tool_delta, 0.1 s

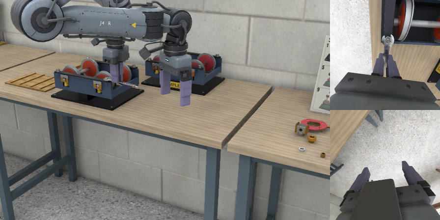R 27 428 1118, 0 100 0, 51 0 -86, 94. L -182 508 1508, -1 100 2, 59 -1 81, 13. Base. Camera 638, 0 39 92, 100 0 0

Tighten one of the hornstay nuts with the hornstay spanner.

R500500500 L500491500500500520493
